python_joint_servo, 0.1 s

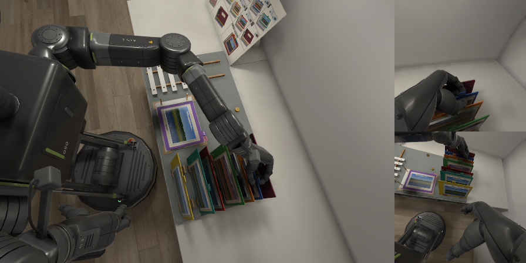R joints 131 64 -72 131 127 -101 84, 251 -190 1104, -43 22 -88, 90 -1 -44, 96, tips 15 -12 123, 23 106 124, 6 106 125, -10 40 66, -22 39 60. L joints 91 13 -75 75 51 -62 102, 662 -76 974, 15 -66 -74, -94 -33 11, 13, tips 15 -33 124, 24 -61 125, 7 -61 125, -10 -40 66, -22 -39 60. Torso joints 215. Base. Camera 426 -155 1592, 6 33 -94, 99 8 9
right.servo_j([2.291, 1.117, -1.260, 2.280, 2.213, -1.771, 1.461])
right.gripper.move(0.096)
right.move_thumb(0.015, -0.012, 0.123)
right.move_index(0.023, 0.106, 0.124)
right.move_middle(0.006, 0.106, 0.125)
right.move_ring(-0.010, 0.040, 0.066)
right.move_little(-0.022, 0.039, 0.060)
left.servo_j([1.592, 0.226, -1.312, 1.313, 0.898, -1.078, 1.775])
left.gripper.move(0.013)
left.move_thumb(0.015, -0.033, 0.124)
left.move_index(0.024, -0.061, 0.125)
left.move_middle(0.007, -0.061, 0.125)
left.move_ring(-0.010, -0.040, 0.066)
left.move_little(-0.022, -0.039, 0.060)
torso.move(0.215)
base.move(0.000, 0.000, 0.000)

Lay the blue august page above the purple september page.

right.move_middle(0.005, 0.106, 0.125)
right.move_ring(-0.010, 0.040, 0.067)
right.move_little(-0.021, 0.038, 0.060)
left.servo_j([1.591, 0.227, -1.305, 1.311, 0.919, -1.087, 1.768])
left.move_index(0.023, -0.061, 0.125)
left.move_middle(0.006, -0.061, 0.125)
left.move_little(-0.021, -0.039, 0.060)
